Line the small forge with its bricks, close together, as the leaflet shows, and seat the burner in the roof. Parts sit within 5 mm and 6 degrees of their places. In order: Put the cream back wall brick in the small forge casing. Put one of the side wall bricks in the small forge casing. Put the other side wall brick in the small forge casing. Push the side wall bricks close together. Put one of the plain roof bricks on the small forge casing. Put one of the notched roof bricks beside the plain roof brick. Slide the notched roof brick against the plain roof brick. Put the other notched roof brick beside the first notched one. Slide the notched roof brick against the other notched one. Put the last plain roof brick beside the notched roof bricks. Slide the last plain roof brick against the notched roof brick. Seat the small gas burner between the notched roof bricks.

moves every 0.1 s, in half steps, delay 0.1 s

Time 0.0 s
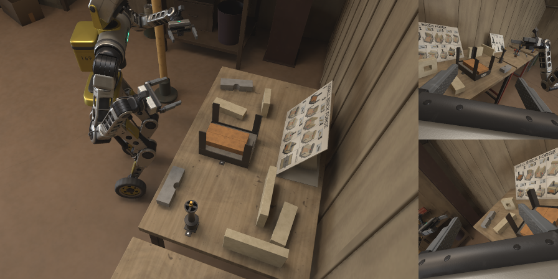C551 R471716489582507556552531420110e388771475 L477727596532507405405498468110e403756678

hold
B502500496
B506500487
B512500474
B518499461
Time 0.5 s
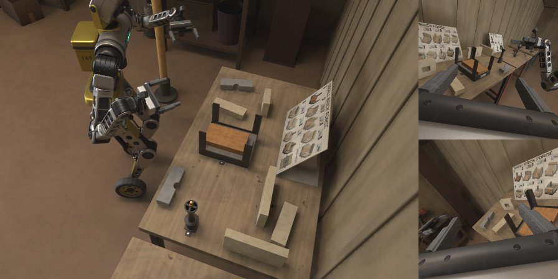C551 R471716487584507554550531419110e387771475 L480727594529507405404498470110e406756678

R499500498 B524499449
L501500497 B528499440
B532498433
B534497428
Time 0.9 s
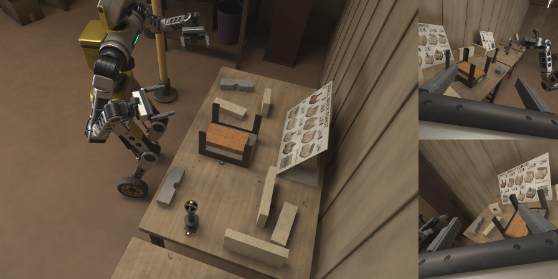C551 R467716474591507540536531412110e384771476 L494727578514507401401498486110e432756673

R501502497 L501500497 B535497425
B535498424
B534498427
B531498432
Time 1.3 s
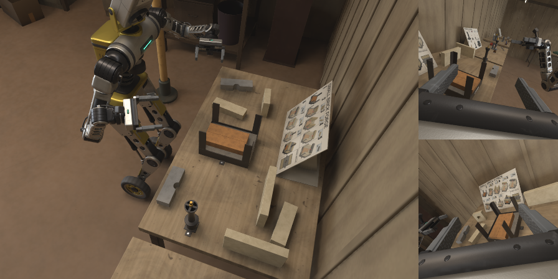C551 R460716457598507518515531406110e379771478 L509727552491507401400498509110e470756659

B528498439
B524499447
B519499458
R501500502 L499500503 B513499471
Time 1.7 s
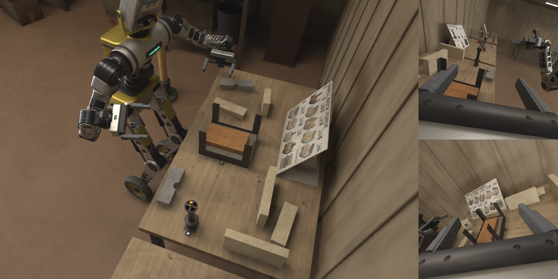C551 R451716445600507501498531405110e375771480 L516727529474507404404498526110e498756641

L499500503 B507500484
R501498502 B506500498
L501500504 B514500516
B529501534
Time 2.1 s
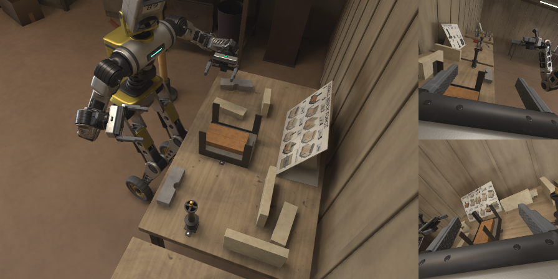C551 R450716442600507497495531405110e374771480 L518727525470507405404498530110e506756634

R507502497 B544502548
R508502499 B552503555
L503500501 B552503556
B545502549
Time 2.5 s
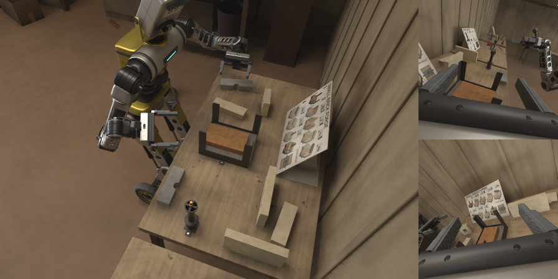C551 R484716438599507512509531405110e399771466 L538727529485507401401498515110e509756636

B532501536
B516500519
L496498500
R494498500 L495498498
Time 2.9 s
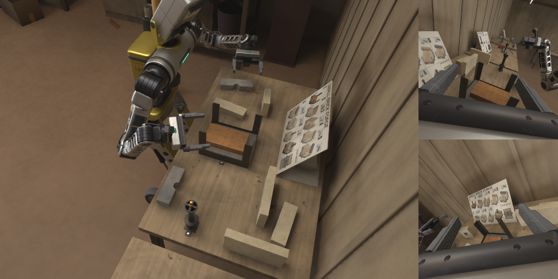C551 R505716438597507521518531407110e422771456 L551727534494507400400498506110e513756638

hold
hold
hold
hold
L509510507506500500494
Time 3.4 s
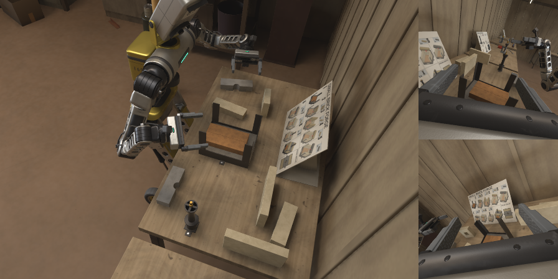C551 R504716438598507521518531406110e421771456 L550727534494507400400498506110e512756638

L520520513513502499481
L537534522521504498500
L549546530526506496485
L555554536531506496500
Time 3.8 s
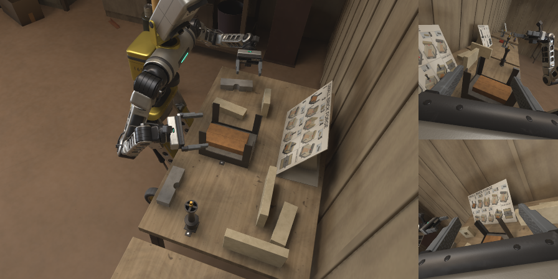C551 R504716438598507521518531406110e421771456 L554731536492516402400498508091e515753639

L559556539535506495484
L561556540536506494500
L562556542535506495500
L562558542535506495500
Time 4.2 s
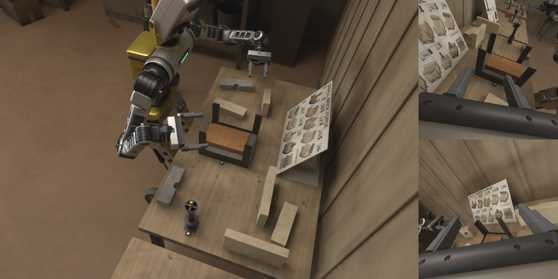C551 R504716438598507521518531406110e421771456 L567743545489540409401499512060e522747639

L562556542536506492500
L559552539534504493500
L551546536530504494497
L538536526522504496497
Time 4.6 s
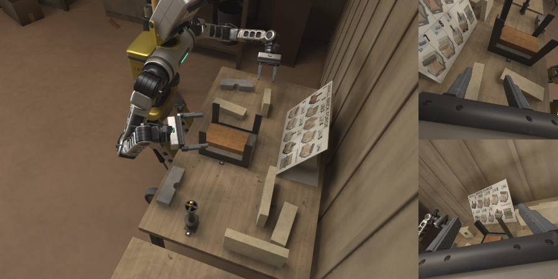C551 R504716438598507521518531406110e421771456 L580755554487562422401500516060e530742636

L526522516514502497500
L512510508
L503504503502500499500
hold
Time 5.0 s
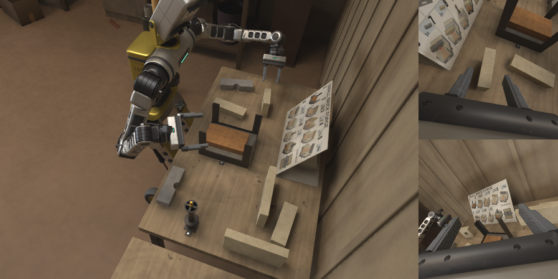C551 R504716438598507521518531406110e421771456 L586760558487570430402500518057e534741633

hold
hold
hold
L498510490
L495522476
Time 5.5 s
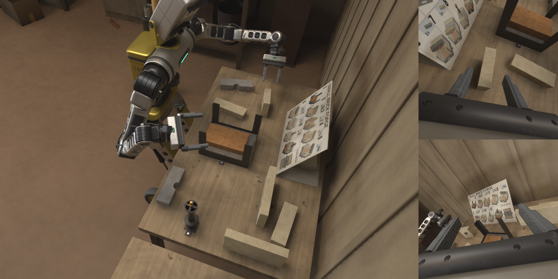C551 R504716438598507521518531406110e421771456 L586760558487570430402500518057e534741633

L491536462
L488546453
L487550451502500499500
L490546454502500499493
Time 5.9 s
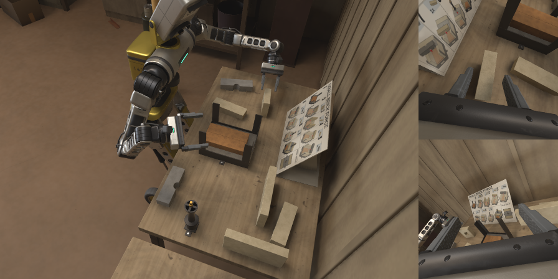C551 R504716438598507521518531406110e421771456 L584769549487571430402500518057e534745629

L493538462
L494530470500500500494
L496524478
L495518483
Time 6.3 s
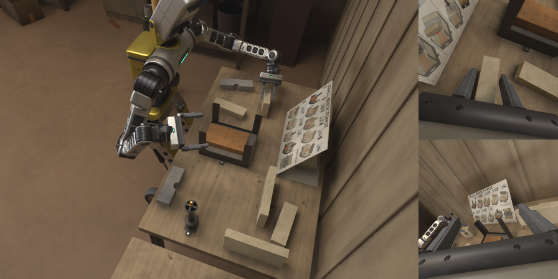C551 R504716438598507521518531406110e421771456 L583777542487571431402500519044e534749624

L498510490
L499504496
hold
hold
L500500500500500500460
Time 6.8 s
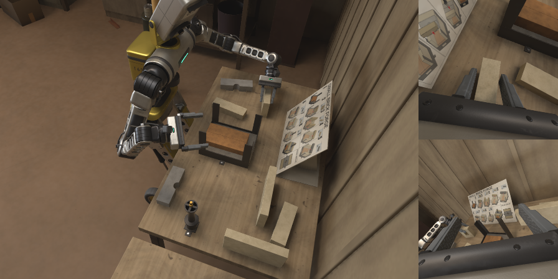C551 R504716438598507521518531406110e421771456 L582779540487571431402500518044e534750623

L500500500500500500460
L500500500500500500460
L500500500500500500490
L500498500500500500490
L500486500500500500490
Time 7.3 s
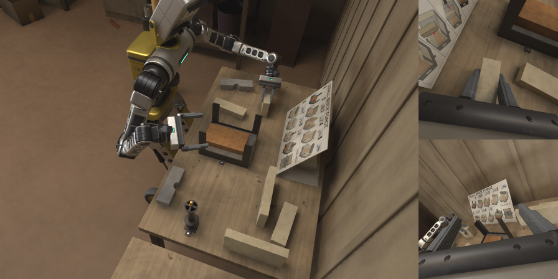C551 R504716438598507521518531406110e421771456 L582779540487571431402500518032e534750623

L500468500
L502444499
L501426493
L501412476
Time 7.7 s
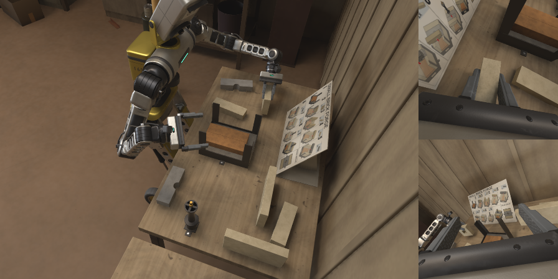C551 R504716438598507521518531406110e421771456 L582770539487571431402500518032e536749623

L498406458498502501500
L492406443498504501500
L487412434
L482418428499504498500
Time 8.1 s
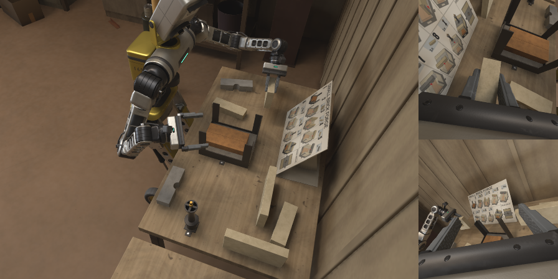C551 R504716438598507521518531406110e421771456 L581751530486571431402500520032e543743617

L478424425497504499500
L472432421498504501500
L468438416498504501500
L462446412499506498500
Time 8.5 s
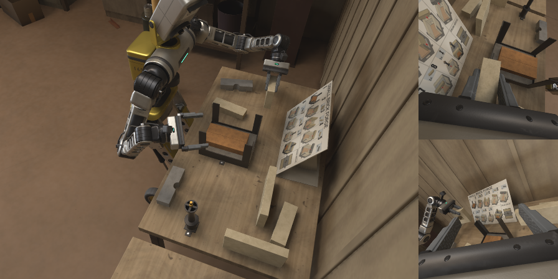C551 R504716438598507521518531406110e421771456 L576735513483570431403500523032e551737603

L459456409500506500500
L454468406500506500500
L452478407500506500500
L446492408500506500500
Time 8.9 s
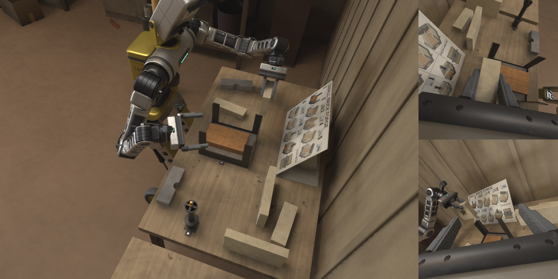C551 R504716438598507521518531406110e421771456 L567727492480570432404500528032e554731586

L445508410501506497500
L443528417501506497500
L446548431500506500500
L470572456e484532481
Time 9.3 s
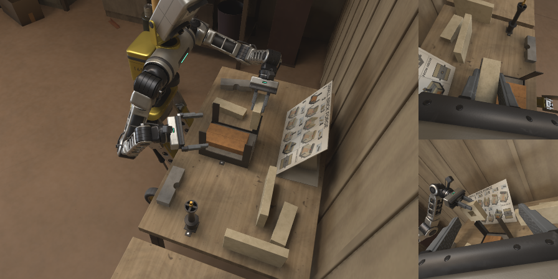C551 R504716437598507521518531406110e421771456 L555730473477571433405500532032e552729570

L494588481e486540503
L509594494e486544512
L512588497
L510566498
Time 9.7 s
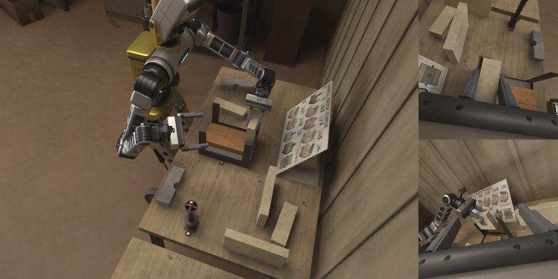C551 R504716438598507521518531406110e421771456 L554749469477571433406500533032e549737569

L508542499
L503520501
hold
hold
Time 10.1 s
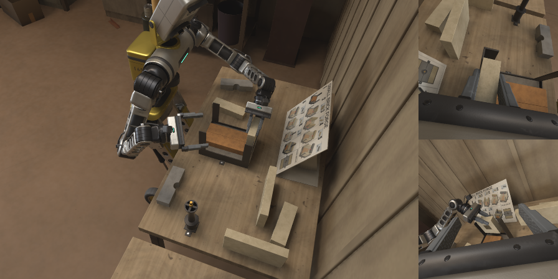C551 R504716438598507521518531406110e421771456 L555757468477571433406500533032e547742570

L501498502502500499500
hold
L500502500
L500512500
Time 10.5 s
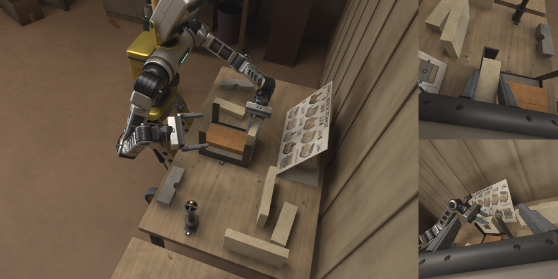C551 R504716438598507521518531406110e421771456 L555757468477571434406500533032e547742570

L500522500
L501524502
L501522502
L499520503
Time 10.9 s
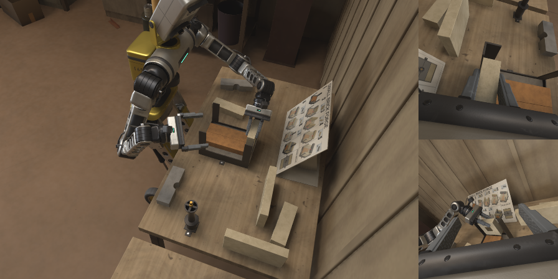C551 R504716438598507521518531406110e421771456 L555762469477571434406500533032e546744570

L494520502
L494518502
L496518501
L500518500
